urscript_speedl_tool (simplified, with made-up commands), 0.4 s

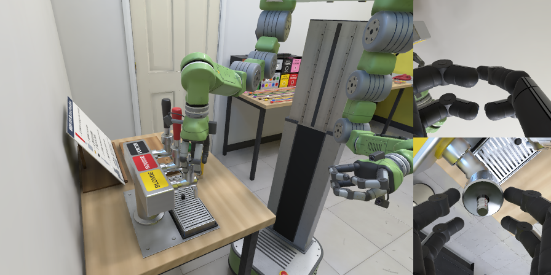R -16 363 556, 0 100 0, 23 0 97, 45, tips 19 -30 147, 18 31 146, -18 30 147, -18 -30 146. L 298 312 393, -91 16 -39, 32 -35 -88, 0, tips 0 0 147, 18 -11 108, -18 -11 108, -18 11 108. Base. Camera 605, 2 45 89, 100 -4 0

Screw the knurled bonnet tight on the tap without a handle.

right: speedl(in_tool([0.015, 0.031, 0.001, 0.00, 0.00, -2.07]), a=5)
right: rq_move(163)
right: set_thumb([0.000, 0.000, 0.000])
right: set_index([0.000, 0.000, 0.000])
right: set_middle([0.000, 0.000, 0.000])
right: set_ring([0.000, 0.000, 0.000])
left: speedl(in_tool([0.000, 0.000, 0.000, 0.00, 0.00, 0.00]), a=5)
left: rq_move(255)
left: set_thumb([0.000, 0.000, 0.000])
left: set_index([0.000, 0.000, 0.000])
left: set_middle([0.000, 0.000, 0.000])
left: set_ring([0.000, 0.000, 0.000])
set_base([0.000, 0.000, 0.000])
